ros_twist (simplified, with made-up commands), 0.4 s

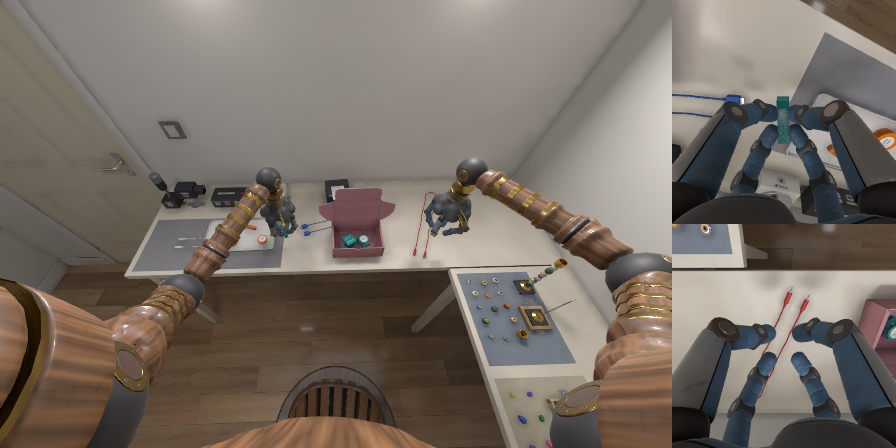R 698 -351 185, 0 0 -100, 63 78 0, 35, tips 0 -28 179, 27 0 179, 0 27 179, -27 0 179. L 695 272 113, 0 0 -100, -96 27 0, 20, tips 0 19 179, 20 -2 179, 1 -21 179, -19 1 178. Base. Camera 113 5 944, 60 5 -80, 8 -100 0

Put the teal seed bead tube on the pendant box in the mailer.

right_twist: {linear: {x: 0.000, y: -0.001, z: 0.000}, angular: {x: 0.00, y: 0.00, z: 0.00}}
right_gripper: {position: 0.035}
right_thumb: {thumb_x: 0.000, thumb_y: 0.000, thumb_z: 0.000}
right_index: {index_x: 0.000, index_y: 0.000, index_z: 0.000}
right_middle: {middle_x: 0.000, middle_y: 0.000, middle_z: 0.000}
right_ring: {ring_x: 0.000, ring_y: 0.000, ring_z: 0.000}
left_twist: {linear: {x: -0.051, y: -0.231, z: 0.000}, angular: {x: -0.01, y: -0.01, z: -0.31}}
left_gripper: {position: 0.005}
left_thumb: {thumb_x: 0.000, thumb_y: 0.000, thumb_z: 0.000}
left_index: {index_x: 0.000, index_y: 0.000, index_z: 0.000}
left_middle: {middle_x: 0.000, middle_y: 0.000, middle_z: 0.000}
left_ring: {ring_x: 0.000, ring_y: 0.000, ring_z: 0.000}
cmd_vel: {linear: {x: 0.000, y: 0.000}, angular: {z: 0.000}}
